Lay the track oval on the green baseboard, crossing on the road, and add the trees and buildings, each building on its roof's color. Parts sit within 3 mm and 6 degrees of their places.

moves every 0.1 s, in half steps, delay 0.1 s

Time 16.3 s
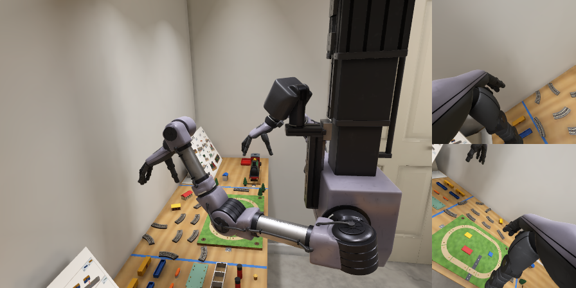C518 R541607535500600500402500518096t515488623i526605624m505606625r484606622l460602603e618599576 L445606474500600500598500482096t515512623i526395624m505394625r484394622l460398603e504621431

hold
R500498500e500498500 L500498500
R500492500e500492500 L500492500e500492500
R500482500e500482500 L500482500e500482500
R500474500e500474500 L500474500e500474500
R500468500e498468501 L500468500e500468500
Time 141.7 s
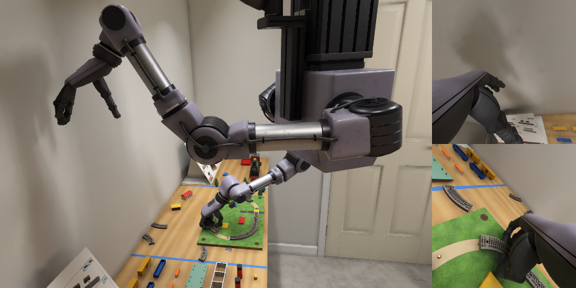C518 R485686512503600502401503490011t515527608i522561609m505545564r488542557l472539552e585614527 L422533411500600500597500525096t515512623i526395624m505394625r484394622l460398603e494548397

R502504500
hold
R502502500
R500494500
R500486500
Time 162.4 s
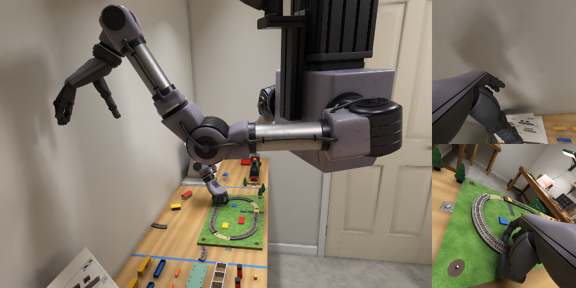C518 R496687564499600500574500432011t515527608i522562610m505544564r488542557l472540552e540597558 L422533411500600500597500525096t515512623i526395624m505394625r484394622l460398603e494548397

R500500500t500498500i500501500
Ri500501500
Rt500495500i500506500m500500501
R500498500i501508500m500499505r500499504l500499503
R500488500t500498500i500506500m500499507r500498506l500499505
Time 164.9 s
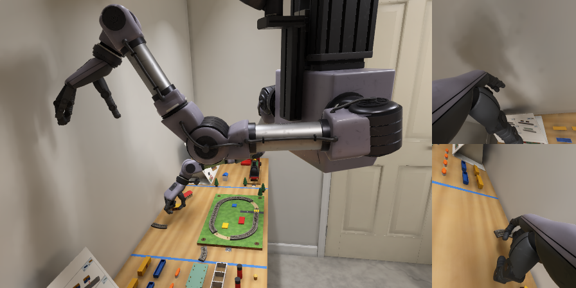C518 R440676532501600499416500446020t516522608i523571610m505543574r489540566l473537559e538607547 L422533411500600500597500525096t515512623i526395624m505394625r484394622l460398603e494548397

R455512473502544500500
R468514480502532500500
R478514487502520500500
R491510494502510500500
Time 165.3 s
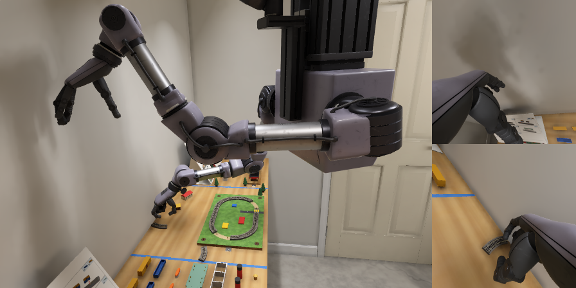C518 R430678526500600499403500478020t516522608i523571610m505543574r489540566l473537559e533616532 L422533411500600500597500525096t515512623i526395624m505394625r484394622l460398603e494548397

hold
hold
R500500502502500500500
hold
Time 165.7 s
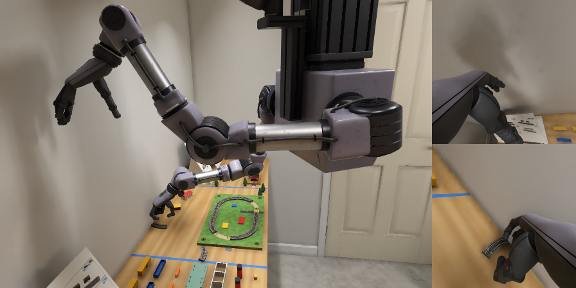C518 R428679525500600499402500482020t516522608i523571610m505543574r489540566l473537559e532617529 L422533411500600500597500525096t515512623i526395624m505394625r484394622l460398603e494548397

hold
R502528500
R502552500
R500546498
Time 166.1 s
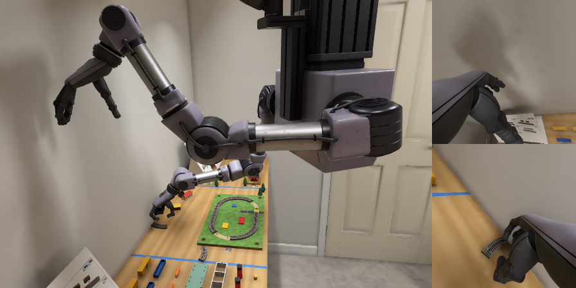C518 R428681526500600500402500482020t516522608i523571610m505543574r489540566l473537559e532618528 L422533411500600500597500525096t515512623i526395624m505394625r484394622l460398603e494548397

R498526500
R500510500
hold
R511506498i500502502
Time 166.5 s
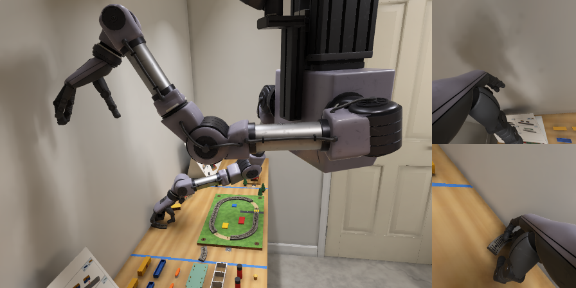C518 R428687525499600500402499482019t516522608i523569608m505543574r489540566l473537559e530619525 L422533411500600500597500525096t515512623i526395624m505394625r484394622l460398603e494548397

R517506498
R523506497
R528506496i500502502
R526506496i500502502
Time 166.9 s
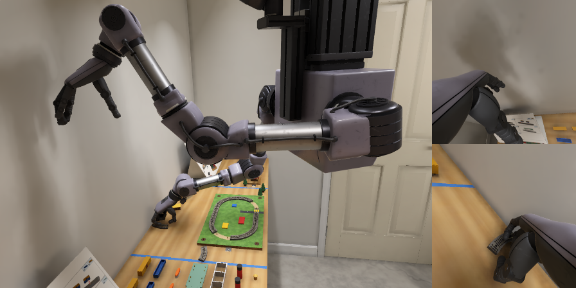C518 R430687525499600500402499482019t516522608i523570609m505543574r489540566l473537559e533619526 L422533411500600500597500524096t515512623i526395624m505394625r484394622l460398603e494548397

R519506496
Ri500501502
hold
R504496499i500501503
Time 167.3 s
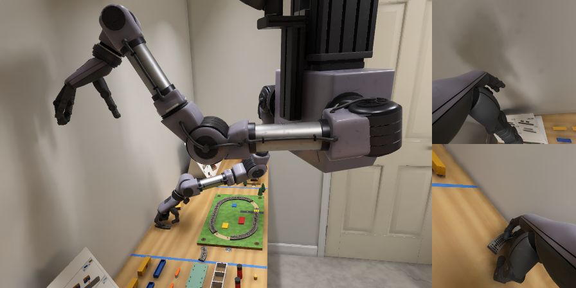C518 R433687524499600500402499482020t516522608i523571609m505543574r489540566l473537559e536619527 L422533411500600500597500525096t515512623i526395624m505394625r484394622l460398603e494548397

R504488499500498498500
R498486500500484498500
R492488498500468500500i500499499
R488488497500454500500i500499498
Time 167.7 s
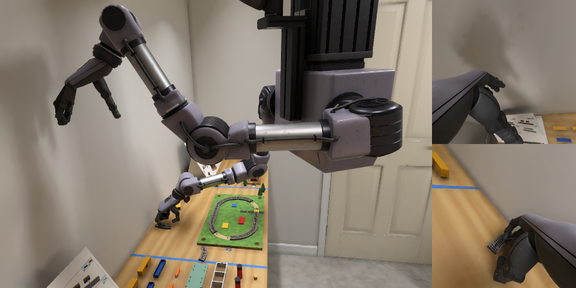C518 R434686524500600500403500477020t516522608i523572612m505543574r489540566l473537559e536619529 L422533411500600500597500525096t515512623i526395624m505394625r484394622l460398603e494548397

R489492493498446500500
R487492495498444500500
R487492495498444500500
R487492493498444500500
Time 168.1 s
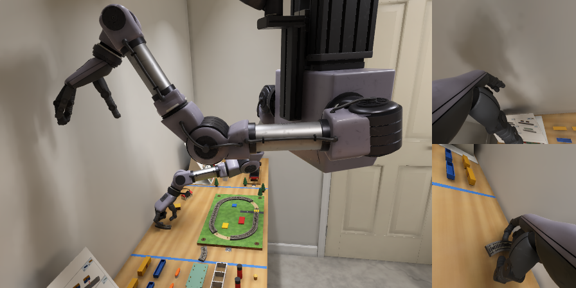C518 R431684523500600500418500443020t516522608i523571610m505543574r489540566l473537559e528614533 L422533411500600500597500525096t515512623i526395624m505394625r484394622l460398603e494548397

R487492495500444502500
R489494495500450502500
R491496496498458500500
R493498496499468498500
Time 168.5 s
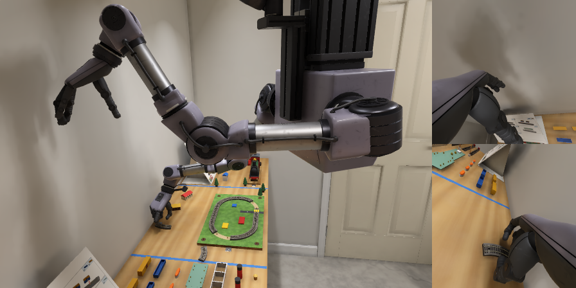C518 R429682522499600499447499416020t516522608i523571610m505543574r489540566l473537559e515610531 L422533411500600500597500525096t515512623i526395624m505394625r484394622l460398603e494548397

R495500497500480498500
R498502500502490500500
hold
hold
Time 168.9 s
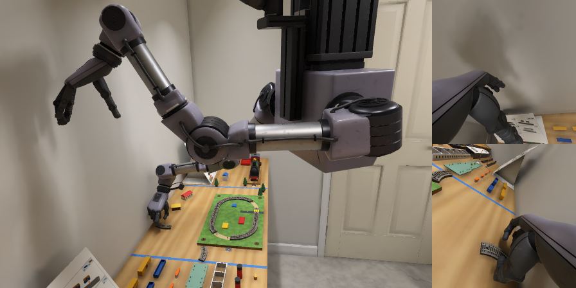C518 R427682521499600499462499408020t516522608i523571610m505543574r489540566l473537559e508607528 L422533411500600500597500525096t515512623i526395624m505394625r484394622l460398603e494548397

R500500500
R500504500
R498522500
R496540499498502500500
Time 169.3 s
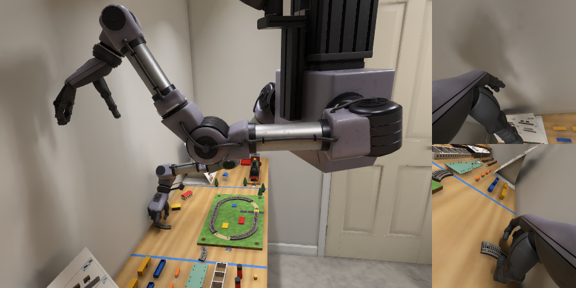C518 R427683521499600499462499408020t516522608i523571610m505543574r489540566l473537559e508607528 L422533411500600500597500525096t515512623i526395624m505394625r484394622l460398603e494548397

R497538497
R500522500
hold
hold
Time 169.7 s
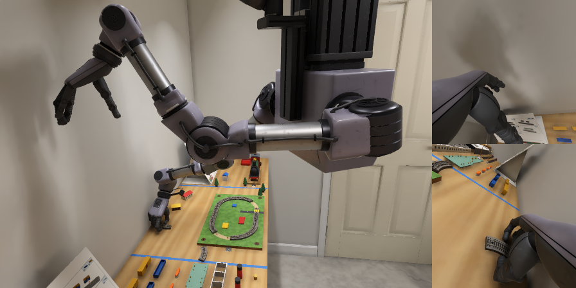C518 R427689521499600498461498408020t516522608i523571610m505543574r489540566l473537559e502605523 L422533411500600500597500525096t515512623i526395624m505394625r484394622l460398603e494548397

R500502500
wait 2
Rt500501500i500498500
Rt499504500i499495500
Rt499508500i499492500
Rt500510500i499490500
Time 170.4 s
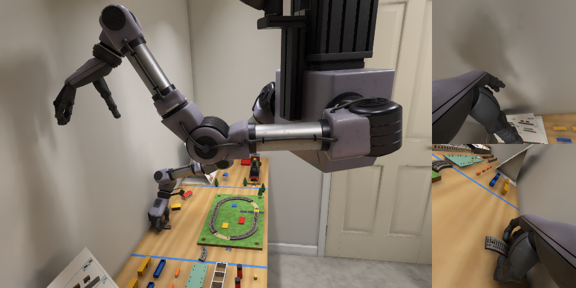C518 R427690521499600498461498408018t516523608i523568609m505543574r489540566l473537559e501605523 L422533411500600500597500525096t515512623i526395624m505394625r484394622l460398603e494548397

Rt500508500i499495500
Rt501496500i500499499
R502504500t501498499i500497498m500500498r500500498l500500498
Rm500500497r500500497
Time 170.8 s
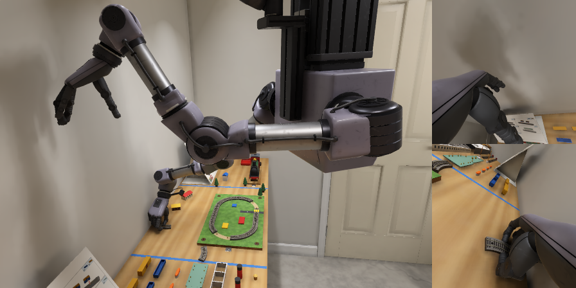C518 R427689521499600498461498408010t515529609i522563610m505543574r489540566l473537559e501605523 L422533411500600500597500525096t515512623i526395624m505394625r484394622l460398603e494548397

Rt501503499i500496498m500500497r500500497l500500497
Ri500496499m500500497r500500497
Rm500500497r500500497l500500498
Rt500503500m500500497r500500497l500500498
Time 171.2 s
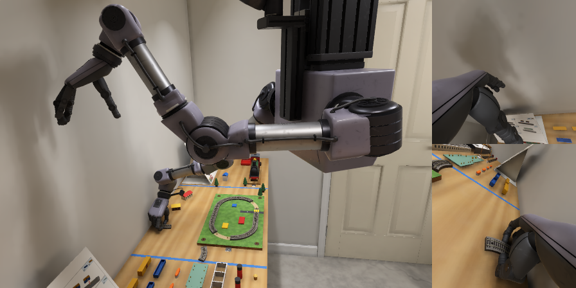C518 R427690521499600498461498408011t515527607i522562609m505543570r489540562l473537556e501605523 L422533411500600500597500525096t515512623i526395624m505394625r484394622l460398603e494548397

Rm500500497r500501497l500500498
hold
Ri500496499m500501497l500501498
R500500498r500501499
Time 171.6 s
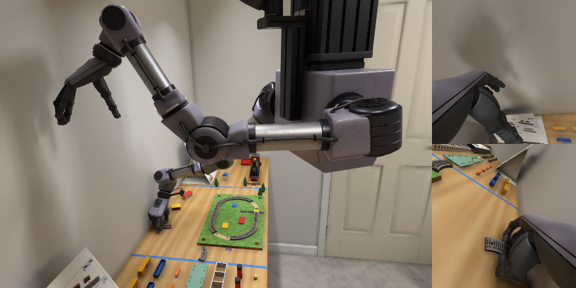C518 R427690521499600498461498408010t515527608i522562609m505543567r488541558l473537554e501605523 L422533411500600500597500525096t515512623i526395624m505394625r484394622l460398603e494548397

R500496498
R500488500
R500478498500498500500l500501499
R512472476500494500500
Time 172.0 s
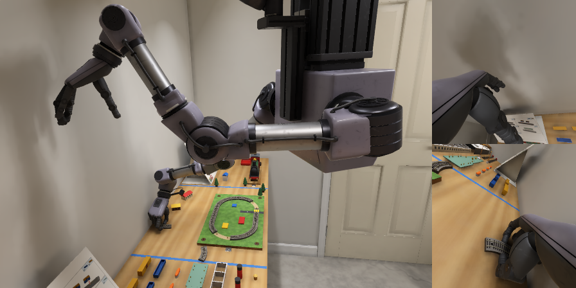C518 R427689521499600498461498408011t515527608i522562610m505544564r488542558l473538552e503605524 L422533411500600500597500525096t515512623i526395624m505394625r484394622l460398603e494548397

R528470451500492500500
R539476437500490500500
R537480439500488500500
R528488451498490500500
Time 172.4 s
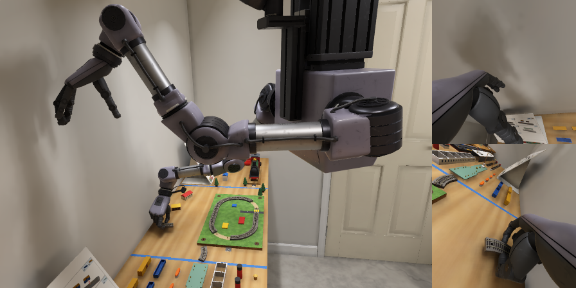C518 R432683513499600499466499406011t515527608i522562610m505544564r488542558l472539552e514612526 L422533411500600500597500524096t515512623i526395624m505394625r484394622l460398603e494548397

R520498468499494498500
R510500484
R501500494500498500500
hold
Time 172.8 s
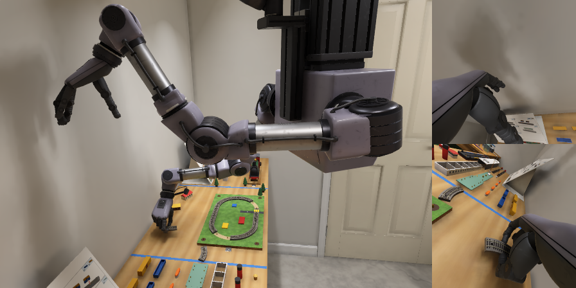C518 R436681505500600499471499404011t515527608i522562610m505544564r488542558l472539552e519615525 L422533411500600500597500525096t515512623i526395624m505394625r484394622l460398603e494548397

hold
B500501499
B498507493
B496518482
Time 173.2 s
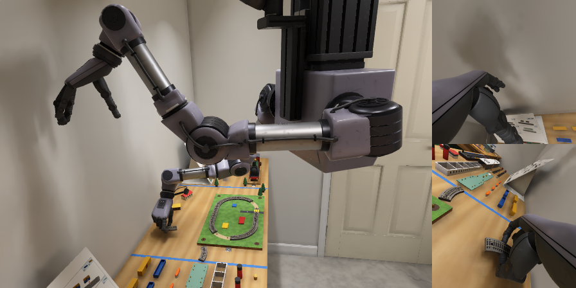C518 R437681505500600499471499404011t515527608i522562610m505544564r488542558l472539552e519615525 L422533411500600500597500524096t515512623i526395624m505394625r484394622l460398603e494548397

B493531469
B490542457
B488550448
B487558440
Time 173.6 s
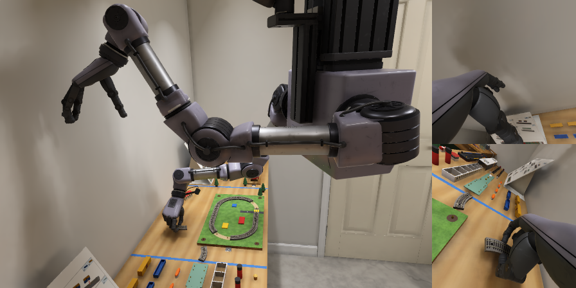C518 R450681506500600499461499408011t515527608i522562610m505544564r488542558l472539552e531615518 L427533414500600500599500514096t515512623i526395624m505394625r484394622l460398603e496548393

B487561438
B487563436
B488560438
B489554444
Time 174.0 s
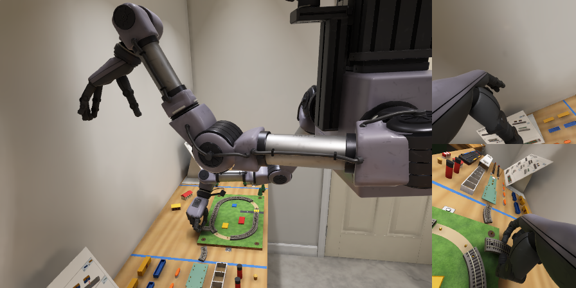C518 R476681503499600499445499417011t515527608i522562610m505544564r488542558l472539552e558614501 L435533417500600500600500495096t515512623i526395624m505394625r484394622l460398603e500548384

B490546452
B491537462
B493527473
B497514486
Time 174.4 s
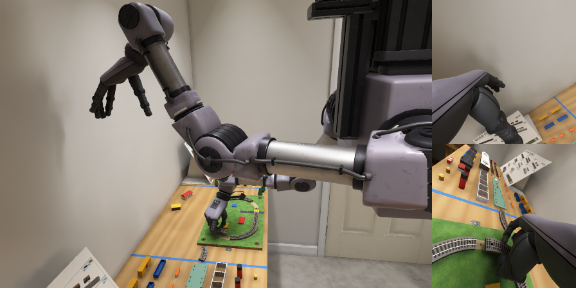C518 R494681498499600499434498425011t515527608i522562610m505544564r488542558l472539552e576615484 L442533419500600500598500482096t515512623i526395624m505394625r484394622l460398603e501548377

hold
hold
hold
hold
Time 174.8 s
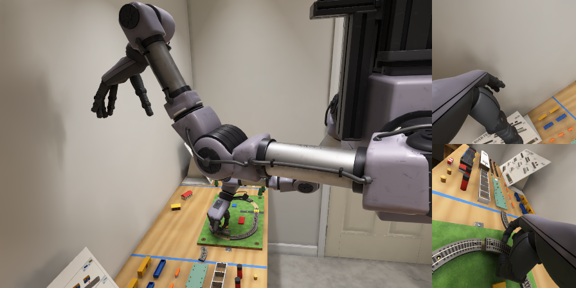C518 R495681498499600499433499426011t515527608i522562610m505544564r488542558l472539552e578615480 L442533419500600500598500480096t515512623i526395624m505394625r484394622l460398603e501548375

hold
R498504491
R495508485500498500500
R495508485
R498504491
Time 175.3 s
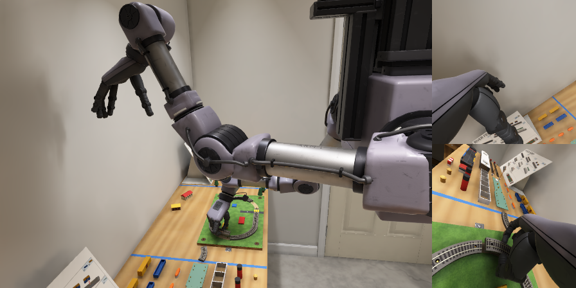C518 R495682496499600499433499426011t515527608i522562610m505544564r488542558l472539552e578615479 L442533419500600500598500480096t515512623i526395624m505394625r484394622l460398603e501548375

R499502496
R500502498
hold
hold
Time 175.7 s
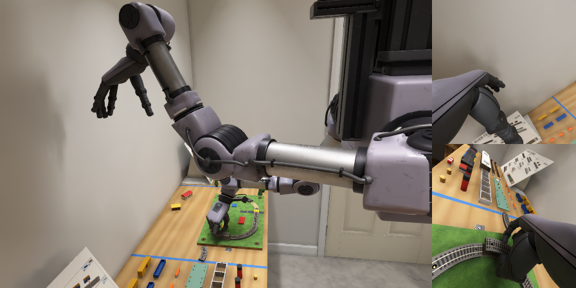C518 R495683495499600499433499425011t515527608i522562610m505544564r488542558l472539552e577616478 L442533419500600500598500480096t515512623i526395624m505394625r484394622l460398603e501548375

hold
hold
hold
R500500502
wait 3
R500506500500496500500
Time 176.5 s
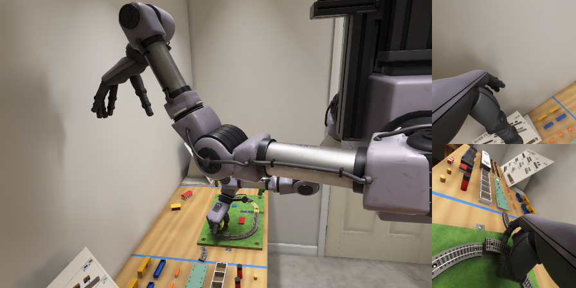C518 R495683495499600499433499425011t515527608i522562610m505544564r488542558l472539552e577616478 L442533419500600500598500480096t515512623i526395624m505394625r484394622l460398603e501548375

R500510500502494499500
R500508502
R503508505
R503510505
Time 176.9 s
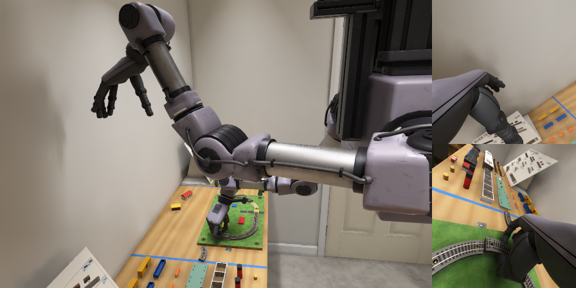C518 R495684495500600500435500424011t515527608i522562610m505544564r488542558l472539552e576615478 L442533419500600500598500480096t515512623i526395624m505394625r484394622l460398603e501548375

R501512502
R500508500
R500504500
hold
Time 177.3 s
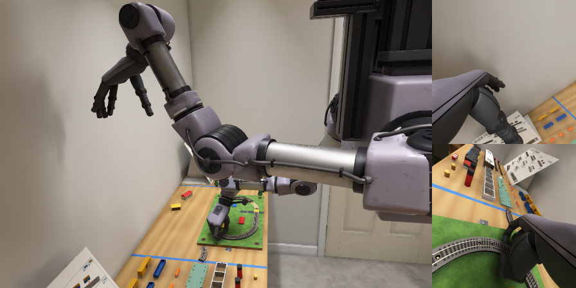C518 R495686496500600500435500424011t515527608i522562610m505544564r488542558l472539552e575615478 L442533419500600500598500480096t515512623i526395624m505394625r484394622l460398603e501548375

hold
Rt501502499i500498499
R500498500t500501500i500499500
Rt500499500i500501500
hold
Rt500498500i500501500
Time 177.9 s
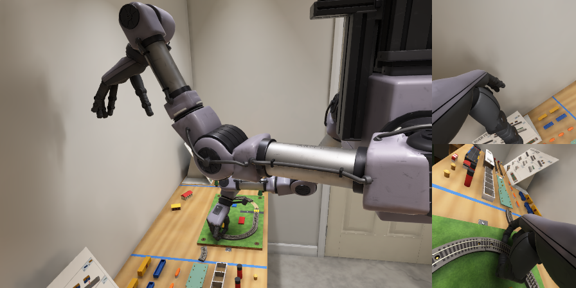C518 R495686496500600500435500424012t515527608i522563610m505544564r488542558l472539552e575615478 L442533419500600500598500480096t515512623i526395624m505394625r484394622l460398603e501548375

Ri500501500
Rt500495500i500505500m500500501
R500498500i501507500m500499505r500499504l500499504
R500488500t501498500m500499507r500499505l500498505
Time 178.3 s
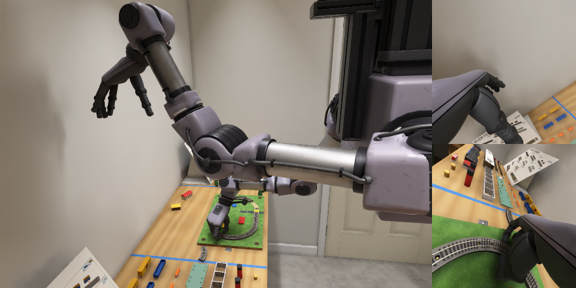C518 R495686496500600500435500424016t515524608i523565610m505544565r488542558l472539552e575615478 L442533419500600500598500480096t515512623i526395624m505394625r484394622l460398603e501548375

R500478498500502500500m500500506r500499506l500498505
R492470490500514500500m500500504r500499504l500500504
R483466477500528500500m500500503r500499503l500500503
R473474465500544500500
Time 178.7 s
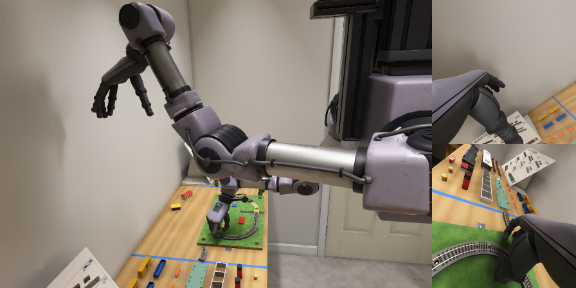C518 R494682495500600500432500426021t515522608i523570610m505544572r489540564l473537558e578616478 L442533419500600500598500480096t515512623i526395624m505394625r484394622l460398603e501548375

R469486458500554502500r500500501
R466496453500558502500
R466502453500560500500
R465508455500558500500
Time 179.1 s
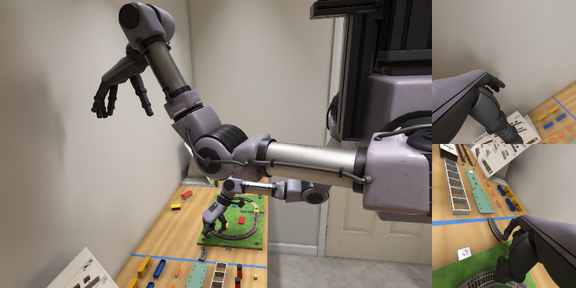C518 R488678487499600500410499457020t515522608i523571610m505543574r489540566l473537559e583621468 L442533419500600500598500480096t515512623i526395624m505394625r484394622l460398603e501548375

R466510453500558502500
R471512458501550502500
R475512465502544500500
R483512476502532499500
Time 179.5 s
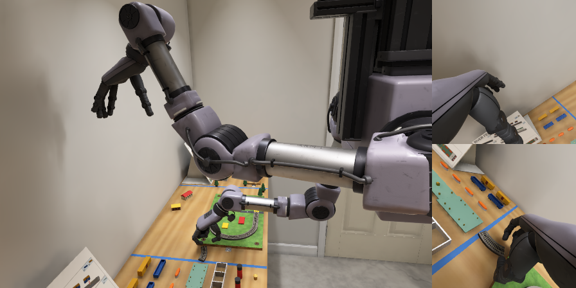C518 R481680477499600499400499497020t515522608i523571610m505543574r489540566l473537559e581626451 L442533419500600500598500480096t515512623i526395624m505394625r484394622l460398603e501548375

R487512485500520500500
R494508492500510500500
hold
hold
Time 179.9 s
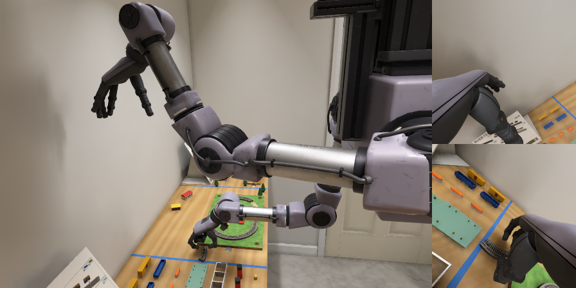C518 R478682474499600500401499514020t515522608i523571610m505543574r489540566l473537559e578626443 L442533419500600500598500480096t515512623i526395624m505394625r484394622l460398603e501548375

hold
R500524502
R500546502502498500500
R500540502
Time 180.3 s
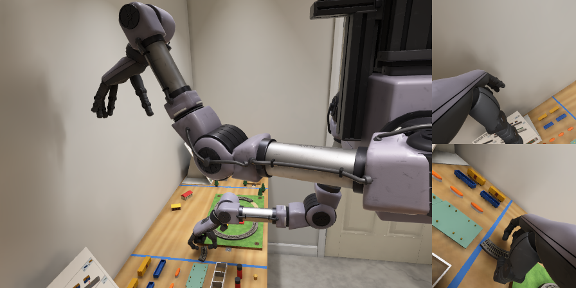C518 R478684474499600500401499514020t515522608i523571610m505543574r489540566l473537559e577626443 L442533419500600500598500480096t515512623i526395624m505394625r484394622l460398603e501548375

R500524500
hold
hold
Rt500502500i500498500
Rt500505500i500495500
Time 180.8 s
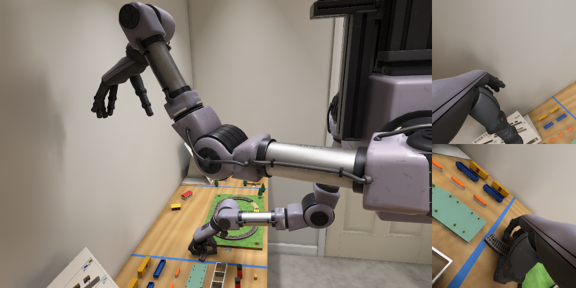C518 R477689474499600501401498513020t515522608i523570609m505543574r489540566l473537559e576626443 L442533419500600500598500480096t515512623i526395624m505394625r484394622l460398603e501548375

R502506500t500508500i499492500
Rt500510500i500495500
R504504499i500496500
Rt500496500i500499500
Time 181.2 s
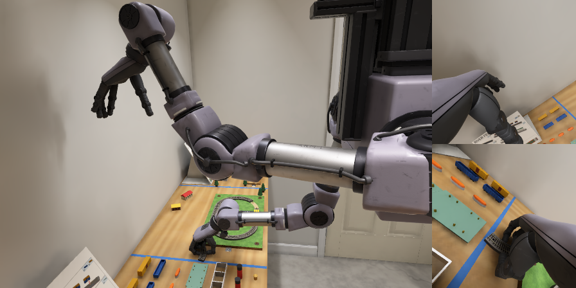C518 R477689474498600501401498513010t515529608i522564609m505543574r489540566l473537559e576626443 L442533419500600500598500480096t515512623i526395624m505394625r484394622l460398603e501548375

Rt501497499i500496498m500500498r500500498l500500498
Rm500500497r500500497
Rt501502500i500496499m500500497r500500497l500500497
Rt500503500m500500497r500500497
